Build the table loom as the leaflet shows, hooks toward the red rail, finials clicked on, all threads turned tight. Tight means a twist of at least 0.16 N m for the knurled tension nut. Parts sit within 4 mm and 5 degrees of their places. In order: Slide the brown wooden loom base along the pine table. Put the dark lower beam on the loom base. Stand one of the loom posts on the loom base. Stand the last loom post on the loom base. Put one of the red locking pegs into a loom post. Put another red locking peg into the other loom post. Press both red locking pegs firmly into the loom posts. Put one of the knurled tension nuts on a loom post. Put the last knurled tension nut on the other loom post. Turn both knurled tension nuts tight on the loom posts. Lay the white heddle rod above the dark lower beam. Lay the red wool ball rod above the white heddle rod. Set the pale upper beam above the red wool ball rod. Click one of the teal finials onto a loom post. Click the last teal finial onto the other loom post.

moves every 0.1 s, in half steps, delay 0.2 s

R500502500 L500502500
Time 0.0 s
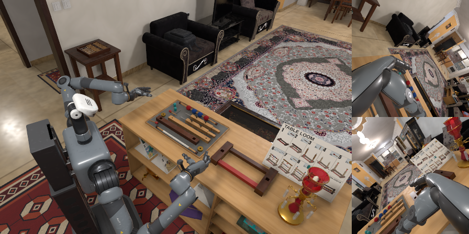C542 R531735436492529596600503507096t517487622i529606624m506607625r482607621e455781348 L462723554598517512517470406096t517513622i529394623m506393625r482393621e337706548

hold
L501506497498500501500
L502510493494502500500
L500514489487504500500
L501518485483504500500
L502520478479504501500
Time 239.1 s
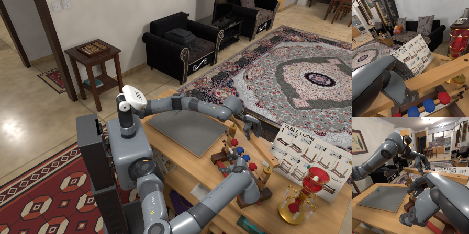C542 R561713406454566559567483572055t517511624i527582624m506583624r487540566e491690316 L603718453513593465406501467028t517476623i525432625m506432625r486457556e507711514

L499512503500502500500t503476493i499513496
L498510501e499494503
L498510501m500511496e501494502
L498512501t503475493e501496502
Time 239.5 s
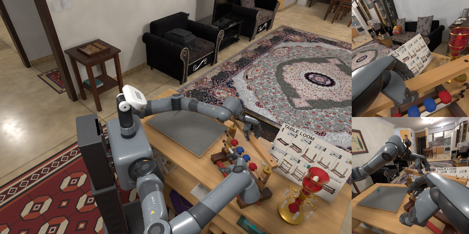C542 R561712406454566559567483572055t517511624i527582624m506583624r487540566e491690316 L603720453513593465405501468028t517477623i525432625m506432624r486457556e507712515

L500514500
L500512500
L498514501
L498512501
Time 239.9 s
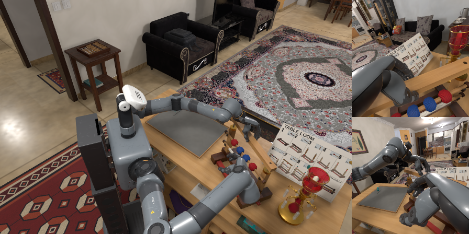C542 R561713406454566559567483572055t517511624i527582624m506583624r487540566e491690316 L603722453513593465405501468028t517477623i525432625m506432624r486457556e507713516

L498514501
L501500502t502473492i499514496m500512496
L501500502
hold
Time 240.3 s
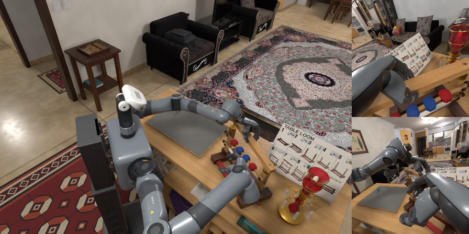C542 R560712406454566559567482572055t517511624i527582624m506583624r487540566e491690316 L603723453513593465405501468028t517477623i525432625m506432624r486457556e507714516

hold
hold
hold
hold
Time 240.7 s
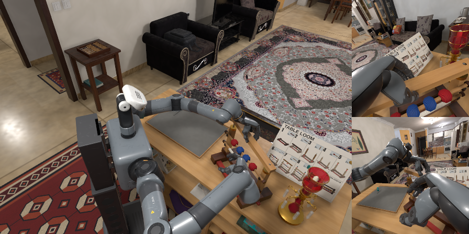C542 R561713406454566559567483572055t517511624i527582624m506583624r487540566e491690316 L603723453513593465405501468028t517477623i525432625m506432624r486457556e507714516

L499504503
L499508503
L498512501i499515496
L500516500t503472491
L501502502500500500500
hold
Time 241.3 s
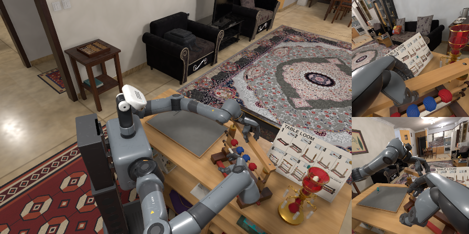C542 R560712406454566559567482572055t517511624i527582624m506583624r487540566e491690316 L603723453513593465405502468028t517477623i525432625m506432624r486457556e506714516

hold
hold
hold
hold
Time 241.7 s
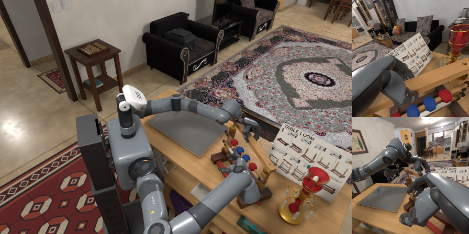C542 R561713406454566559567483572055t517511624i527582624m506583624r487540566e491690316 L603723453513593465405501468028t517476623i525432625m506432624r486457556e507714516

Lt502473492
L501506502498500501500
L500510500t502474492i499514496
L498514501
L500518500t502475493m500511496
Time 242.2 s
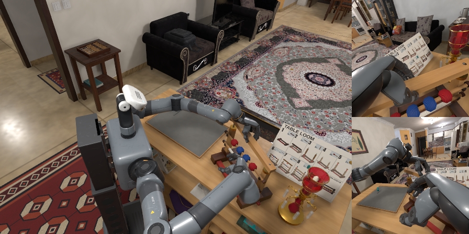C542 R561712406454566559567483572055t517511624i527582624m506583624r487540566e491690316 L603723453513593464405501468028t517477623i525432625m506432624r486457556e507714516

L501522502
L501502502500500500500
hold
L503504501t501474492
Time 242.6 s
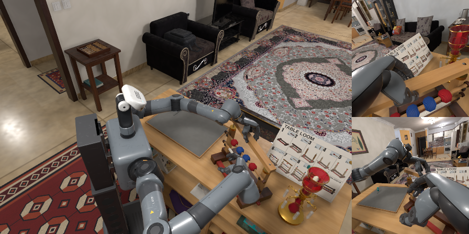C542 R560712406454566559567482572055t517511624i527582624m506583624r487540566e491690316 L603723453514592464405502468028t518477623i525432625m506432624r486457556e506714516

hold
hold
hold
L500498500501500502500
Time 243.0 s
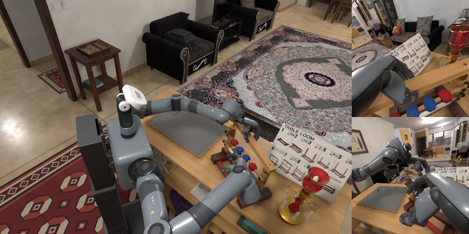C542 R561712406454566559567483572055t517511624i527582624m506583624r487540566e491690316 L603723453514592464405502468028t517477623i525432625m506432624r486457556e506714516

L498492501
L497488499500498500500
L497484499
L496486501
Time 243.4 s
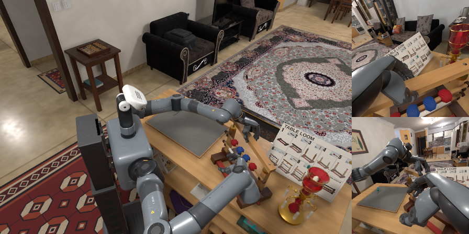C542 R561713406454566559567483572055t517511624i527582624m506583624r487540566e491690316 L603723453512593465405500468028t516477623i525432625m506432624r486457556e507713515

hold
hold
L497496503t503475493
L496498501i499513496
L496500501497498499500
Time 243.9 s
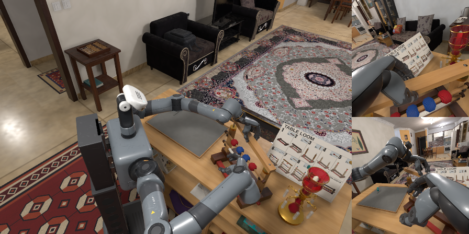C542 R561713406454566559567483572055t517511624i527582624m506583624r487540566e491690316 L603722453513593465406501467028t516477623i525432625m506432624r486457556e507713515

L496502501
L496500501500500500500
hold
hold
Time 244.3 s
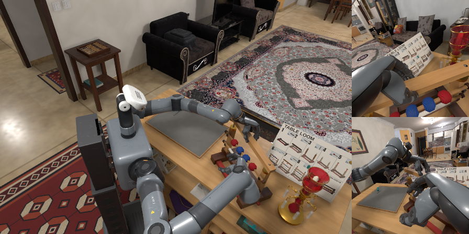C542 R561713406454566559567483572055t517511624i527582624m506583624r487540566e491690316 L603722453514592464406501466028t516477623i525432625m506432624r486457556e507714515

L497500503
hold
L497502503497500499500
L496504501
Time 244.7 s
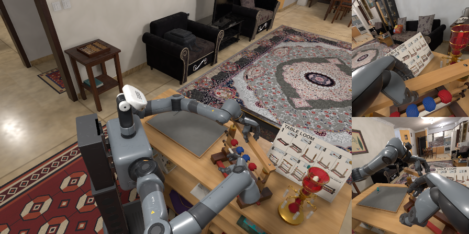C542 R561713406454566559567483572055t517511624i527582624m506583624r487540566e491690316 L603722453513593465406501466028t516477623i525432625m506432624r486457556e507714516

L498506501497500499500
L498508501497500499500
L498506501497500499500
hold
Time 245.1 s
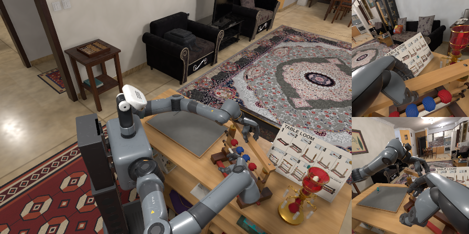C542 R561713406454566559567483572055t517511624i527582624m506583624r487540566e491690316 L603723453514592463406501466028t516477623i525432625m506432624r486457556e506715516

Lt504475492
hold
hold
Lt504474492i499514496
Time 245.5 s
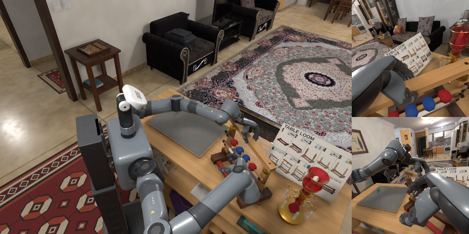C542 R561713406454566559567483572055t517511624i527582624m506583624r487540566e491690316 L603724453515592463406501466028t517477623i525432625m506432624r486457556e506716517

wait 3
L499502498
L500506500
L498510501
L498512501497500499500
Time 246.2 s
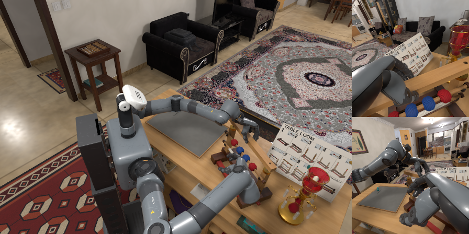C542 R561713406454566559567483572055t517511624i527582624m506583624r487540566e491690316 L603724453515592463406501466028t517477623i525432625m506432624r486457556e506716517

L498510501
L499510503
L501510502
L500510500
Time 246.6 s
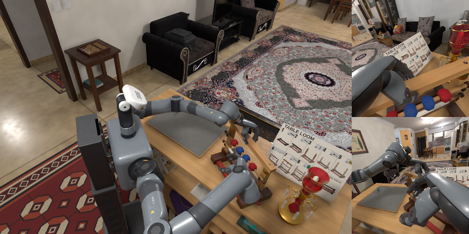C542 R561713406454566559567483572055t517511624i527582624m506583624r487540566e491690316 L603726453515591462406501466028t517477623i525432625m506432624r486457556e506718517

L500510500498500501500
L498510501
L498510501
L498510501499500498500
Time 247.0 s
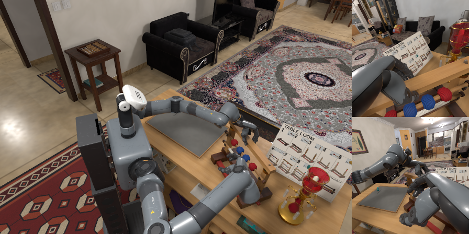C542 R561713406454566559567483572055t517511624i527582624m506583624r487540566e491690316 L603729453515591461406501466028t517477623i525432625m506432624r486457556e505719518

L500508500
hold
hold
hold
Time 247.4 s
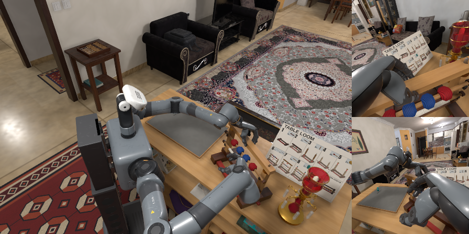C542 R561713406454566559567483572055t517511624i527582624m506583624r487540566e491690316 L603730453515591461406501466028t517477623i525432625m506432624r486457556e505720518

L498502501t501486497i500507498m500506498
L498504501t501500500i500501500m500501500
Lt500501500i500499500m500499500
Lt500501500i500498500m500498500
Lt500501500i500498500m500498500
Lt500502500i500497500m500497500
Lt500506500i501494500m500494500r500501504
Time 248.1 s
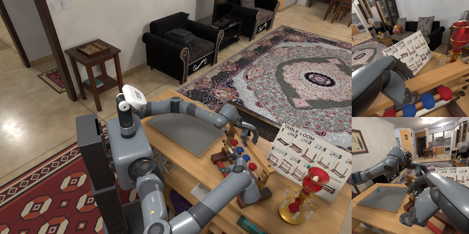C542 R561713406454566559567483572055t517511624i527582624m506583624r487540566e491690316 L603730453515591461406501466033t517479624i526429625m506430625r486457556e505720518

Lt500504500m500495500r500503506
Lt500502500i500497500r500502507
L498498501t500501500i500498500m500498500r500501506
L495478510t500503500i500496500m500496500r500500504
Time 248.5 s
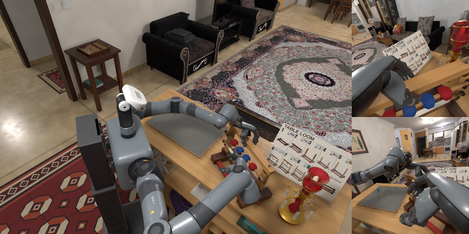C542 R561713406454566559567483572055t517511624i527582624m506583624r487540566e491690316 L603731453515591461406501466043t517483624i526424625m506424625r487460562e505721518

L487456522t500497500i500503500m500503500r500500503
L469450537503500501500t500492499m500504499r500500501e488472530
L452458550505500502500t500497500i500502500m500502500r500500501e478476544
L435472560505500502500t500495500i500503500m500502500e464492558
